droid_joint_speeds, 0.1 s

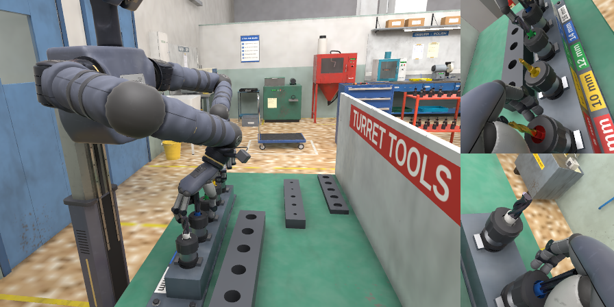R joints 84 31 -110 108 98 -101 -148, 371 -182 121, 0 0 -100, -69 -72 0, 56, tips 15 11 125, 24 82 125, 6 82 125, -10 40 66, -22 40 59. L joints 71 62 -103 136 51 -40 17, 335 118 123, 0 0 -100, -39 92 0, 57, tips 15 -11 124, 23 -83 125, 7 -83 126, -10 -40 66, -21 -39 59. Torso joints 810. Base. Camera 646 -811 494, -27 92 -29, 96 27 -4

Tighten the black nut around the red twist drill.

[0.00, 0.01, 0.00, 0.01, 0.00, 0.00, 0.00, 0.43, 0.001, 0.014, 0.000, -0.004, -0.011, 0.000, 0.000, -0.017, 0.000, 0.000, 0.000, 0.000, 0.000, 0.000, 0.000, 0.00, 0.00, 0.00, 0.01, -0.01, -0.01, 0.01, 0.42, 0.000, -0.014, 0.000, 0.005, 0.020, 0.000, 0.000, 0.020, 0.000, 0.000, 0.000, 0.000, 0.000, 0.000, 0.000, 0.000, 0.000, 0.000, 0.00]
